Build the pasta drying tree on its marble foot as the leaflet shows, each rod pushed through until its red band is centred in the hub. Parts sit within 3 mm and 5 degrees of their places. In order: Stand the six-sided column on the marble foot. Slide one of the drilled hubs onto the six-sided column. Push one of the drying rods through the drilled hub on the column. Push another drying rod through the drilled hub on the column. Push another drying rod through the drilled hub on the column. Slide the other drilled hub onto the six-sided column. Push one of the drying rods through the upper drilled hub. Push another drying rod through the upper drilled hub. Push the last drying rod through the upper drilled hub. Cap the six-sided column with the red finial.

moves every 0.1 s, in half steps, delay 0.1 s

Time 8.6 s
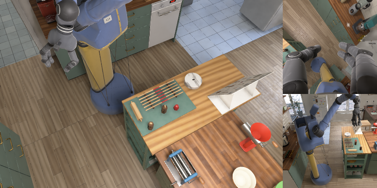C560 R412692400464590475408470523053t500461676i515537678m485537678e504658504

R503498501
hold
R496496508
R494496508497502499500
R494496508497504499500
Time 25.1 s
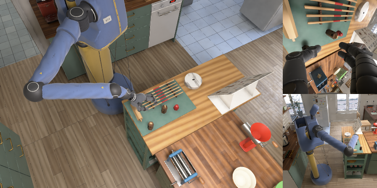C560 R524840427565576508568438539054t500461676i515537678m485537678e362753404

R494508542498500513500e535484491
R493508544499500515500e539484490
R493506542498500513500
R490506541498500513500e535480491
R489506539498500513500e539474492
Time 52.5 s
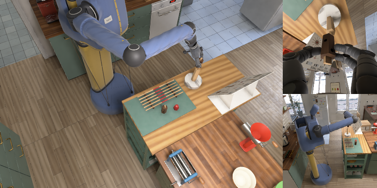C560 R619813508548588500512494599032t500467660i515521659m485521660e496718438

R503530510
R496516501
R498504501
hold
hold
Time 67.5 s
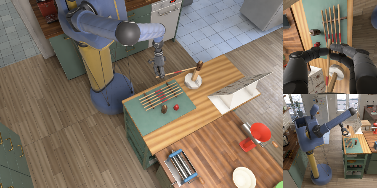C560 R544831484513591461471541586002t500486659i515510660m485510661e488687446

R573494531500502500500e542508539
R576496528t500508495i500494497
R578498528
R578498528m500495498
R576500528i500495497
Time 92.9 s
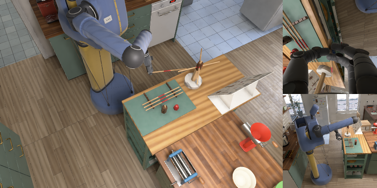C560 R528856514528594482492521597000t500488659i515512663m485501657e495720437

R531496616533538485500e536538528
R531486616533536485500e536528533
R530476614536536487500e527526527
R528460609536538488500e522516522
R525444599536536488500e514502517
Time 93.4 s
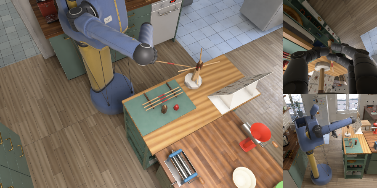C560 R537855545537593499528490596000t500488660i515512663m485501657e508728449

R525430591537534490500t500512492i500481487m500497498e506492511
R524418583538534494500t500505497i500500501m500500501e497482503
R526412567532530496500i500499500m500499500e490470495
R518442538518516496500t500506496
R507480515t500505497i500499499m500499500
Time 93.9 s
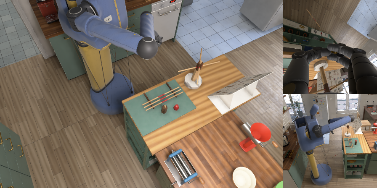C560 R544836568545588514555460574000t500492658i515503658m485503657e512722455

R501496504502500499500
hold
Rt500503498i500499500m500500501
Rt500501499i500501501m500502502
Rt500499499i500503501m500503502
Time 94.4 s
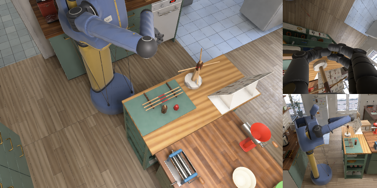C560 R545833570546588516556458571000t500492658i515504658m485503657e511721455

Rt500499500m500503502
Rt500500499
Rt500502499i500499500m500500501
Rt500505498i500497499m500497499
R499498504t500509495i500493497m500493497
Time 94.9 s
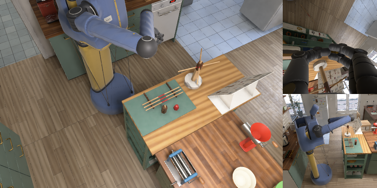C560 R545833570546587516556458571000t500491658i515506659m485506659e511721455

Rt500505497i500496498m500496498
Rt500499500i500500501m500501500
Rt500498501i500502501m500502501
Rt500499500
hold
Ri500500499m500499500
Ri500499500
Rt500501500
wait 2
Rm500501500
Rt500500499i500500499
hold
Rm500499500
Rt500501500
B497497505
B490491515
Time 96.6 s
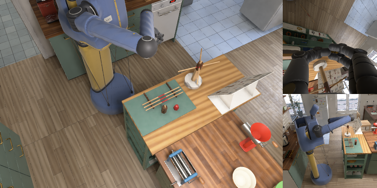C560 R545833570546587516556458571000t500492658i515506659m485506660e511721455

B482483528
B475475541
B468467553
B462461563
B458456570
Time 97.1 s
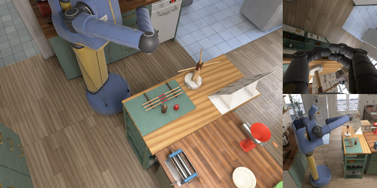C560 R529833585543588522545458579000t500492658i515506659m485506660e513720468

B456453574
B455452576
B455453575
B457455571
B460459564
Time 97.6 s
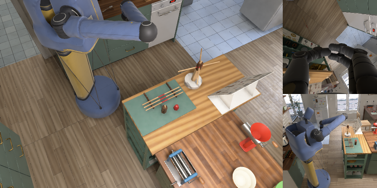C560 R499833604536588532524458587000t500492658i515506659m485506660e512721485

B466465555
B473473545
B480481532
B488489518
hold
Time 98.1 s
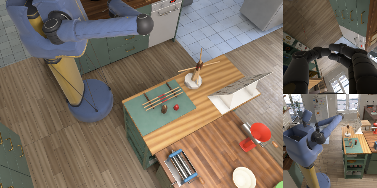C560 R472833614530587538508458590000t500492658i515506659m485506660e508721500

hold
hold
hold
hold
hold
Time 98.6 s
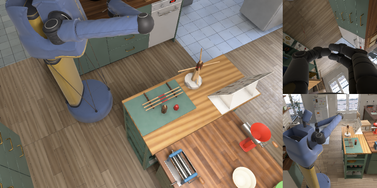C560 R471833615529588539506458591000t500492658i515506659m485506660e507721500

R507514496t500499500m500501500
R519534486t500495500i500505501m500505500
R530552476498500501500t500489501i500511501m500511500
R536564468496500501500t500488500i500513500m500513500
R544578459495500504500i500510500e498576423
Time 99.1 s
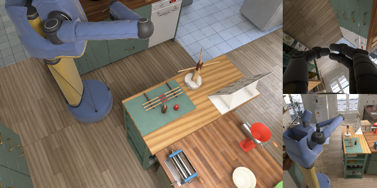C560 R475840611529588538506458591000t500487658i515510660m485510660e508728494

R549586455493498504500t500496500e492578416
R552592454491498505500e491576425
R554594453490500507500e488568435
R554592453490500507500e486562442
R554594451491498505500e484558444
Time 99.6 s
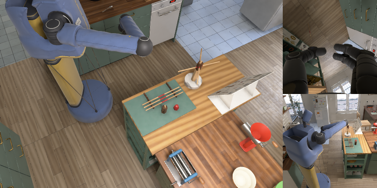C560 R489863599524592532508465593019t500479659i515520660m485520660e507747477

R554594451491498505500e483556455
R552594454490498507500e487552466
R546600460490498507500e490554482
R540604468491500505500e492556496
R529612478491500505500e494566514
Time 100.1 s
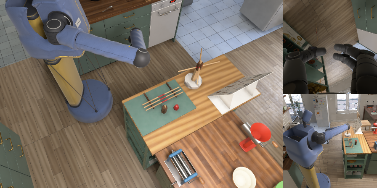C560 R503890587517596524508474596019t500479659i515520660m485520660e504762468

R519616488489498506500e496572528
R511616494489498506500e497572537
R508616498489500506500e496574545
R506618498489500506500e494574546
R506618498491498505500e491574549
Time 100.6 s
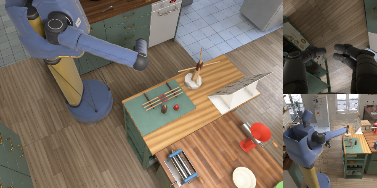C560 R509922583511598515508484598019t500479659i515520660m485520660e503780476

R506618498491498505500e488574554
R508618498491500505500e485574557
R506618498490500507500e480576563
R508616499489498506500e477576566
R508616498491498505500e473578565
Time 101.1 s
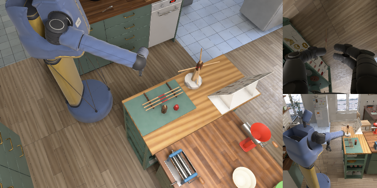C560 R511955582504600506508494599019t500479659i515520660m485520660e499800492

R508612498492498502500
R506600498494500502500e455586544
R504584499e455580529
R501564497
R502544499
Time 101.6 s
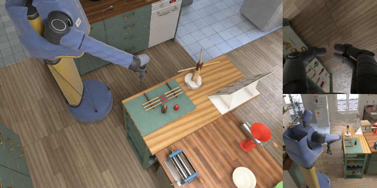C560 R513984581499600500507500600019t500479659i515520660m485520660e490821506

R502520499499500498500
hold
R501496502
hold
hold
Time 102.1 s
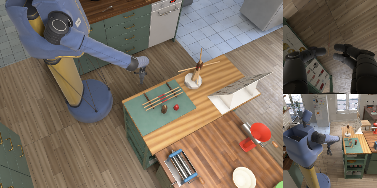C560 R514990581500600500507500600019t500479659i515520660m485520660e487826508

R499498503
R499504503e499508504
R498510501e499514504
R498516501e499522503
R500522500e499528503
R498530501e499536503
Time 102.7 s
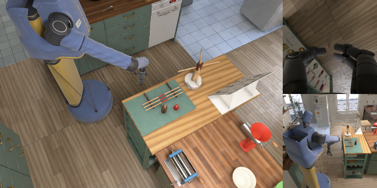C560 R514993581500600500507500600019t500479659i515520660m485520660e487828509

R499536503e499540503
R499542503e497546505
R500546500e496550506
R500548500e494550508
R498546501e494548508
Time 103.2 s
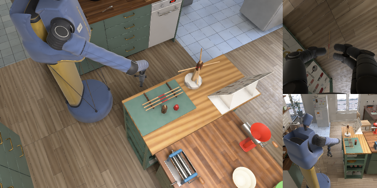C560 R514999581500600500507500600019t500479659i515520660m485520660e487839509

R499538503e497542503
R498534501e500540500
R498536501e501542502
R498542501e497546505
R501540502e497546505
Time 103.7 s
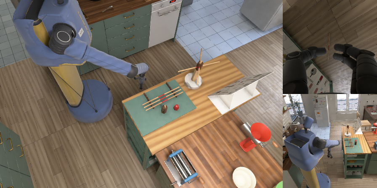C560 R514999581500600500507500600019t500479659i515520660m485520660e486850509

R500540500e497544503
R498538501e499542503
R498536501e501542502
R498538501e499544503
R500540500e497544503
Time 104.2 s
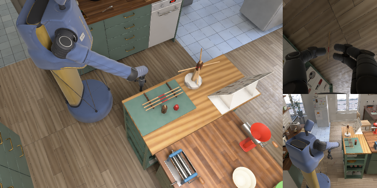C560 R514999581500600500507500600019t500479659i515520660m485520660e486861509

R501538502e497544503
R500536500e499542503
R498538501e499542503
R498538501e499542503
R498538501e499542503
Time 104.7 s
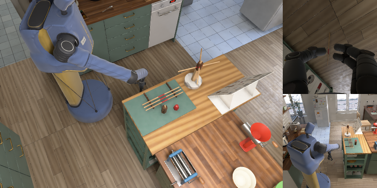C560 R514999581500600500507500600019t500479659i515520660m485520660e486872509

R500536500e499542503
R500536500e499542503
R500536500e499542503
R498538501e499544503
R499540503e497546505
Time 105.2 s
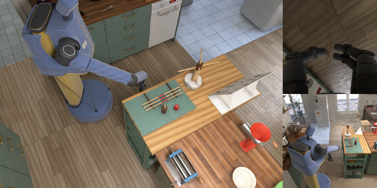C560 R514999581500600500507500600019t500479659i515520660m485520660e486883509

R500540500e497544503
R500538500e499542503
R500538500e499544503
R499540503e497546503
R500540500e497546503
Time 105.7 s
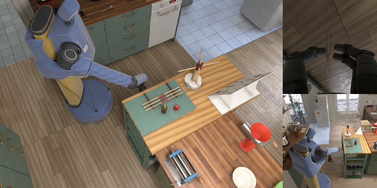C560 R514999581500600500507500600019t500479659i515520660m485520660e486894509

R500536500e499542503
R500536500e501540502
R498540501e499544503
R498542501e497546503
R500540500e497544503
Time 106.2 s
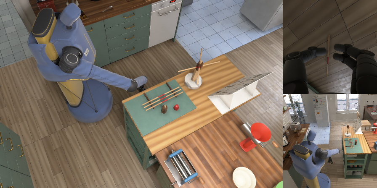C560 R514999581500600500507500600019t500479659i515520660m485520660e486905509

R500536500e499542503
R498536501e499542503
R500536500e499542503
R500538500e499542503
R500536500e501542502
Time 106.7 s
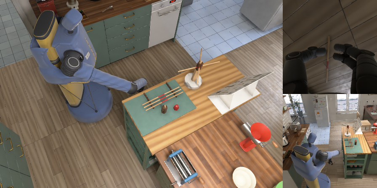C560 R514999581500600500507500600019t500479659i515520660m485520660e486916509

R500530500e504538499
R500524500e503532497
R500516500e500524500
R500510500e499516503
hold
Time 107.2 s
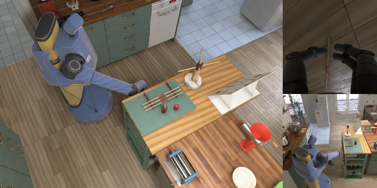C560 R514999581500600500507500600019t500479659i515520660m485520660e487925508

hold
hold
hold
R506518498e483526505
R511536496e468544512
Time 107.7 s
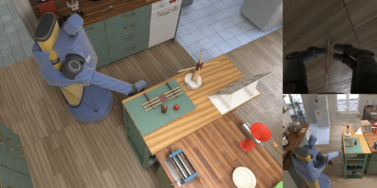C560 R514999581500600500507500600019t500479659i515520660m485520660e487925508

R511548494e466546524
R511548494499500498500
R505544496
R505538496
R502532499e472532524
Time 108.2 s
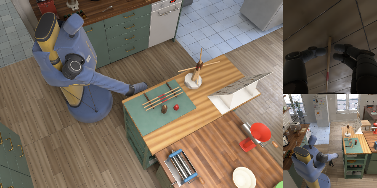C560 R517999580500600500507500600019t500479659i515520660m485520660e480935514

R498526501e470534518
R497516499e480524509
hold
hold
hold
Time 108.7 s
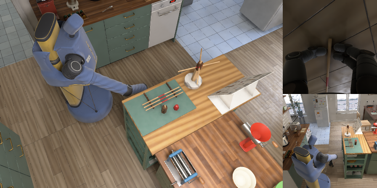C560 R517999580500600500507500600019t500479659i515520660m485520660e475941518

hold
Rt500506500i500495500m500495500
hold
Ri500495500m500495500
Rt500504500i500495500m500495500
Ri500495500m500495500
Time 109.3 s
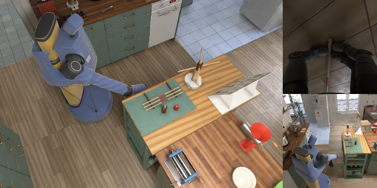C560 R517999580500600500507500600008t500484659i515515660m485515660e475941518

Rt500503500i500495500m500495500
Rt500501498i500499499m500499499
Rt500502497i500499498m500499498
R499492498t500504497i500497498m500497498
R500478500t500503499i500497499
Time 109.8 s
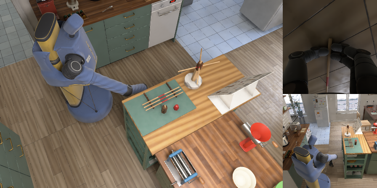C560 R517999580500600500507500600004t500486658i515512659m485512659e475941517

R500460500
R499446503t500503499
R503442501t500504498i500497499m500497499
R500448500t500505498
R500462500
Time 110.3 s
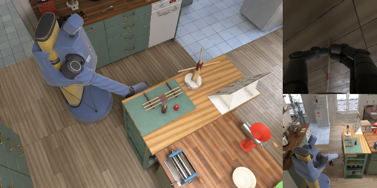C560 R517999580501600500507500600003t500486659i515511659m485511660e480935509

Rt500506497i500496499m500495498
hold
Rt500507496i500495498m500494497
hold
Rt500508495i500494497m500493496
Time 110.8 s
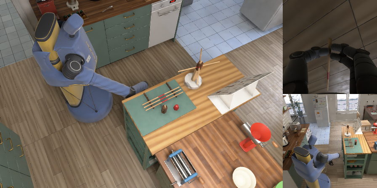C560 R517999580500600500507500600002t500486659i515511660m485511660e482933506

hold
Rt500509494i500493497m500492496
hold
hold
Rt500511493i500492496m500491495
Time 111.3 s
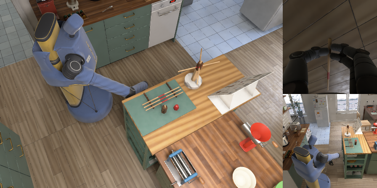C560 R517999580500600500507500600002t500486659i515511660m485511660e482933506

hold
hold
R499514498t500512492i500491495m500490494
R501532497e486518530
R500542500
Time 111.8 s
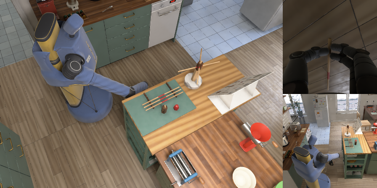C560 R517999580500600500507500600002t500486659i515511660m485511660e482933507

R501540502
R497534499
R499526498
R501522497
R500518500t500513491m500491496
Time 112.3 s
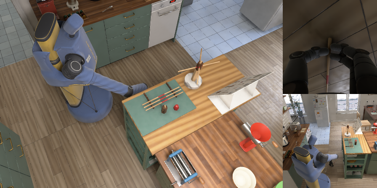C560 R517999580500600500507500600002t500486660i515510660m485510659e477939514

hold
R498502501t500511493i500493497m500493498
Rt500504498i500498499m500498499
Rt500499500i500501500m500501500
Rt500498500i500503500m500502500
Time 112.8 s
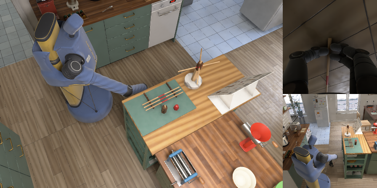C560 R517999580501600500507500600002t500486660i515510660m485510659e475941516

Rt500496500i500504500m500504500
Rt500495500i500505500m500505500
Rt500493499i500508500m500507501
Rt500496499i500506500m500506501
Rm500504501
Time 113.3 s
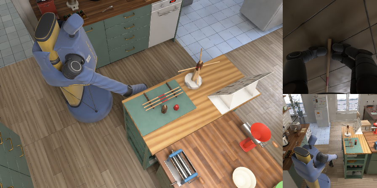C560 R517999580500600500507500600016t500479659i515517660m485517659e475941517

hold
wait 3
R500500500
R500502500
R500504500
R499502498
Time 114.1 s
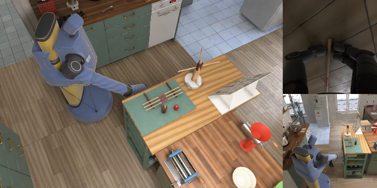C560 R517999580500600500507500600019t500478659i515520660m485519660e475941517

R500498500t500501500
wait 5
R499498498t500505500i500496500m500496500
hold
Ri500495500m500495500
Rt500503500i500495500m500495500
